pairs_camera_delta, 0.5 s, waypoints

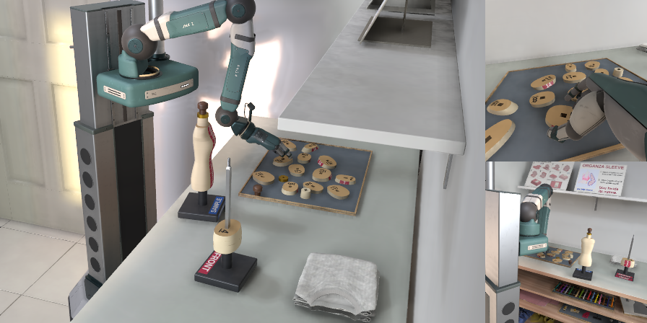R 134 -31 2034, 50 47 73, 67 32 -67, 41, tips 15 8 124, 15 85 125, 6 44 74. Base. Camera 861, 3 -91 -42

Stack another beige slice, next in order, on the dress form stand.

position x=+4 y=+20 z=+4 rotation rx=+0.0 ry=+0.6 rz=-0.3 grip=-2 thumb thumb_x=+0 thumb_y=+3 thumb_z=+0 index index_x=+0 index_y=-2 index_z=+0 middle middle_x=+0 middle_y=+0 middle_z=+0 | base forward=+0 left=+0 turn_left=+0.0
